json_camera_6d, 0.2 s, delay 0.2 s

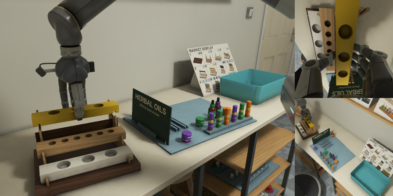R -228 37 777, -1 93 37, -43 -34 84, 42, tips 0 -33 175, 30 32 178, 0 32 178, -30 32 178. Base. Camera 475, 0 -94 -34
{"arm": {"position": [-0.228, 0.037, 0.777], "rotation": [-0.905, 0.146, -0.400, -0.426, -0.339, 0.839], "gripper": 0.042, "thumb": [0.000, -0.033, 0.175], "index": [0.030, 0.032, 0.178], "middle": [0.000, 0.032, 0.178], "ring": [-0.030, 0.032, 0.178]}, "base": [0.000, 0.000, 0.000]}

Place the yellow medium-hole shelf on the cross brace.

{"arm": {"position": [-0.227, 0.038, 0.778], "rotation": [-0.904, 0.142, -0.402, -0.426, -0.352, 0.834], "gripper": 0.027, "thumb": [0.000, -0.005, 0.165], "index": [0.030, 0.017, 0.174], "middle": [0.000, 0.017, 0.174], "ring": [-0.030, 0.017, 0.174]}, "base": [0.000, 0.000, 0.000]}
